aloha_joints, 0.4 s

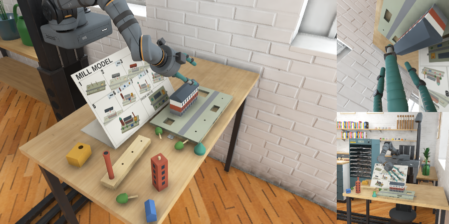R joints 48 -40 61 76 45 71 -59, 666 52 167, 17 77 -62, -12 -61 -79, 81. Torso joints 829. Base. Camera 1066 -730 650, -43 67 -61, 84 54 0
[0.830, -0.696, 1.066, 1.325, 0.789, 1.234, -1.031, 0.63, 0.829, 0.000, 0.000, 0.000]

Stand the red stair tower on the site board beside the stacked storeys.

[0.831, -0.696, 1.066, 1.325, 0.789, 1.235, -1.033, 0.63, 0.829, 0.000, -0.038, 0.000]
